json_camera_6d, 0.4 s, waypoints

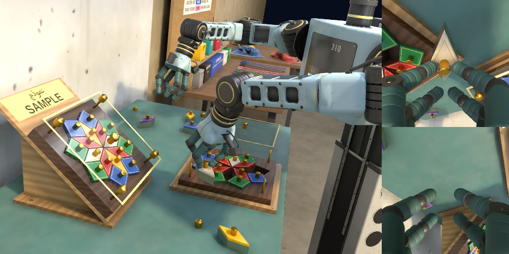R -77 -109 1239, -39 92 3, 70 32 -64, 21, tips 18 -18 131, 19 19 131, -19 18 132, -19 -19 131. L 30 74 939, -30 69 66, -87 8 -48, 17, tips 18 15 131, 19 -18 132, -19 -10 129, -19 11 129. Base. Camera 522, 10 -93 -36
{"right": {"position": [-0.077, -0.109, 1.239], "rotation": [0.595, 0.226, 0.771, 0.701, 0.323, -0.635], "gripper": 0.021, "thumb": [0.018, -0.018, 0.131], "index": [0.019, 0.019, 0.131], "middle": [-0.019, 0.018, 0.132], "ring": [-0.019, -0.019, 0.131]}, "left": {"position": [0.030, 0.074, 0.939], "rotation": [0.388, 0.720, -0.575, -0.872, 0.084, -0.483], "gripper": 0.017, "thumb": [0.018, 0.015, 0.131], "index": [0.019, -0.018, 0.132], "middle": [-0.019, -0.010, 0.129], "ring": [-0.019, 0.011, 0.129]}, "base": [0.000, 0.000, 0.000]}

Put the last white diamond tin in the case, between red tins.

{"right": {"position": [-0.077, -0.109, 1.239], "rotation": [0.595, 0.226, 0.771, 0.701, 0.323, -0.636], "gripper": 0.020, "thumb": [0.018, -0.018, 0.131], "index": [0.019, 0.019, 0.131], "middle": [-0.019, 0.018, 0.132], "ring": [-0.019, -0.018, 0.131]}, "left": {"position": [0.088, 0.055, 1.007], "rotation": [-0.048, 0.717, -0.696, -0.994, -0.101, -0.036], "gripper": 0.002, "thumb": [0.018, 0.011, 0.130], "index": [0.019, -0.010, 0.129], "middle": [-0.019, -0.009, 0.129], "ring": [-0.019, 0.012, 0.129]}, "base": [0.000, 0.000, 0.000]}
